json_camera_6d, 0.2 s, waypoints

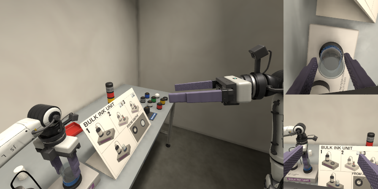R 109 -8 388, -92 7 39, 36 -25 90, 128. L -279 293 471, 0 90 44, 98 8 -16, 62. Base. Camera 593, 0 -90 -44
{"right": {"position": [0.109, -0.008, 0.388], "rotation": [-0.158, -0.966, -0.203, 0.359, -0.247, 0.900], "gripper": 0.128}, "left": {"position": [-0.279, 0.293, 0.471], "rotation": [0.177, -0.433, 0.884, 0.984, 0.080, -0.158], "gripper": 0.062}, "base": [0.000, 0.000, 0.000]}

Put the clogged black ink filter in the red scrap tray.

{"right": {"position": [0.109, -0.008, 0.388], "rotation": [-0.158, -0.966, -0.203, 0.359, -0.247, 0.900], "gripper": 0.128}, "left": {"position": [-0.278, 0.293, 0.471], "rotation": [0.612, -0.348, 0.710, 0.791, 0.273, -0.548], "gripper": 0.062}, "base": [0.000, 0.000, 0.000]}
